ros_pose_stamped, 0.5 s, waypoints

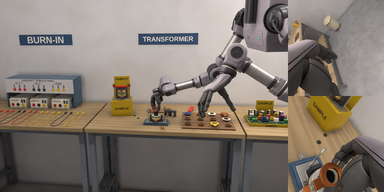R 531 -458 103, -1 0 -100, 43 -91 0, 49, tips 15 13 125, 23 77 126, 5 76 125, -12 42 56, -28 40 51. L 360 395 351, -16 28 -95, -99 -2 16, 96, tips 15 12 123, 26 -105 124, 5 -106 125, -16 -106 122, -40 -102 103. Base. Camera 662 1399 686, -3 -97 -26, -100 3 -2
right_pose: {position: {x: 0.5307, y: -0.4581, z: 0.1035}, orientation: {x: -0.976, y: -0.218, z: 0.003, w: 0.000}}
right_gripper: {position: 0.0486}
right_thumb: {thumb_x: 0.0148, thumb_y: 0.0131, thumb_z: 0.1247}
right_index: {index_x: 0.0232, index_y: 0.0771, index_z: 0.1256}
right_middle: {middle_x: 0.0050, middle_y: 0.0763, middle_z: 0.1254}
right_ring: {ring_x: -0.0117, ring_y: 0.0420, ring_z: 0.0560}
right_little: {little_x: -0.0276, little_y: 0.0396, little_z: 0.0509}
left_pose: {position: {x: 0.3604, y: 0.3954, z: 0.3515}, orientation: {x: -0.696, y: 0.699, z: 0.159, w: 0.042}}
left_gripper: {position: 0.0960}
left_thumb: {thumb_x: 0.0150, thumb_y: 0.0120, thumb_z: 0.1231}
left_index: {index_x: 0.0259, index_y: -0.1054, index_z: 0.1244}
left_middle: {middle_x: 0.0050, middle_y: -0.1062, middle_z: 0.1253}
left_ring: {ring_x: -0.0161, ring_y: -0.1063, ring_z: 0.1217}
left_little: {little_x: -0.0397, little_y: -0.1020, little_z: 0.1032}
base: {forward: 0.0000, left: 0.0000, turn_left: 0.000}

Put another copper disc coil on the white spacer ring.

right_pose: {position: {x: 0.5304, y: -0.4598, z: 0.0973}, orientation: {x: -0.976, y: -0.220, z: -0.002, w: -0.001}}
right_gripper: {position: 0.0337}
right_thumb: {thumb_x: 0.0158, thumb_y: 0.0262, thumb_z: 0.1235}
right_index: {index_x: 0.0223, index_y: 0.0709, index_z: 0.1252}
right_middle: {middle_x: 0.0050, middle_y: 0.0702, middle_z: 0.1242}
right_ring: {ring_x: -0.0115, ring_y: 0.0413, ring_z: 0.0564}
right_little: {little_x: -0.0274, little_y: 0.0397, little_z: 0.0508}
left_pose: {position: {x: 0.3606, y: 0.3953, z: 0.3516}, orientation: {x: -0.696, y: 0.699, z: 0.159, w: 0.042}}
base: {forward: 0.0001, left: -0.0001, turn_left: 0.000}
